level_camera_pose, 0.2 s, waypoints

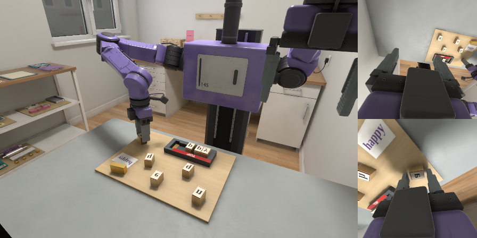R -132 396 632, 0 100 0, -51 0 86, 48. L 188 108 279, 0 100 0, -88 0 47, 94. Camera 436, 0 46 89, 100 -1 0
R467599408500600500449500586048 L547527320500600500412500547094

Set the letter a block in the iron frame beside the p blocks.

hold
